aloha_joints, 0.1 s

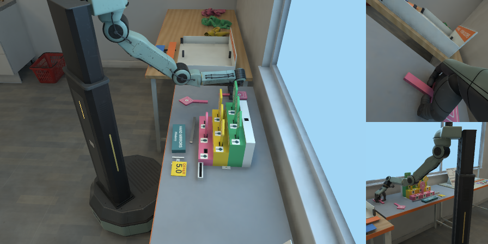R joints 32 42 47 39 -81 -81, 702 -230 -2, 3 3 -100, 70 71 4, 16, tips 23 32 129, 23 80 131, 8 52 90, -13 48 80. Torso joints 587. Base. Camera -528 -1167 994, 51 59 -63, 75 -66 -1
[0.556, 0.733, 0.821, 0.672, -1.419, -1.410, 0.14, 0.023, 0.032, 0.129, 0.023, 0.080, 0.131, 0.008, 0.052, 0.090, -0.013, 0.048, 0.080, 0.587, 0.000, 0.000, 0.000]

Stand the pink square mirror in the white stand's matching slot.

[0.556, 0.734, 0.812, 0.674, -1.414, -1.415, 0.10, 0.022, 0.035, 0.129, 0.023, 0.075, 0.131, 0.008, 0.052, 0.090, -0.013, 0.048, 0.080, 0.587, 0.000, 0.000, 0.000]
